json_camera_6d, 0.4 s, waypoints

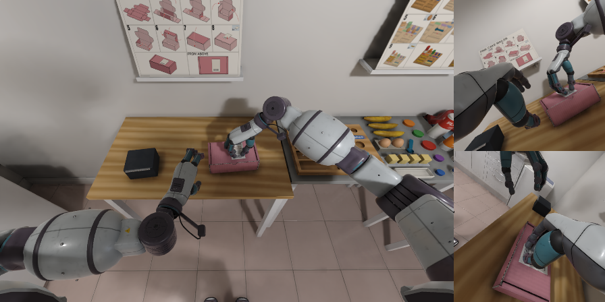R 50 9 786, -6 61 79, -99 4 -10, 15, tips 21 40 153, 30 76 154, 6 76 154. L -101 69 652, 18 -10 98, -5 99 11, 80, tips 21 -8 153, 29 -108 154, 5 -108 155. Base. Head 0 52. Camera 718, 0 -62 -79
{"right": {"position": [0.050, 0.009, 0.786], "rotation": [0.092, 0.788, -0.609, -0.994, 0.039, -0.100], "gripper": 0.015, "thumb": [0.021, 0.040, 0.153], "index": [0.030, 0.076, 0.154], "middle": [0.006, 0.076, 0.154]}, "left": {"position": [-0.101, 0.069, 0.652], "rotation": [0.983, 0.070, -0.169, -0.052, 0.992, 0.111], "gripper": 0.080, "thumb": [0.021, -0.008, 0.153], "index": [0.029, -0.108, 0.154], "middle": [0.005, -0.108, 0.155]}, "base": [0.000, 0.000, 0.000], "head": [0.000, 0.907]}

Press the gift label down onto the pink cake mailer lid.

{"right": {"position": [0.089, -0.017, 0.744], "rotation": [-0.066, 0.755, -0.652, -0.994, -0.104, -0.019], "gripper": 0.041, "thumb": [0.021, 0.026, 0.153], "index": [0.030, 0.090, 0.154], "middle": [0.006, 0.090, 0.154]}, "left": {"position": [-0.101, 0.069, 0.652], "rotation": [0.983, 0.070, -0.169, -0.052, 0.993, 0.110], "gripper": 0.080, "thumb": [0.021, -0.008, 0.153], "index": [0.029, -0.108, 0.154], "middle": [0.005, -0.108, 0.155]}, "base": [0.000, 0.000, 0.000], "head": [-0.002, 0.908]}
